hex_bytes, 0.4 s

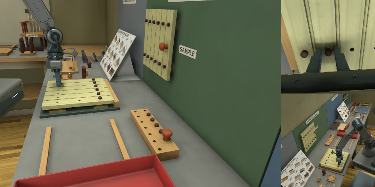R -380 346 923, 0 100 0, 32 0 -95, 25. Base. Camera 1212, 2 38 92, 100 -5 0

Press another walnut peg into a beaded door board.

8017FD775800800800C4E800800800
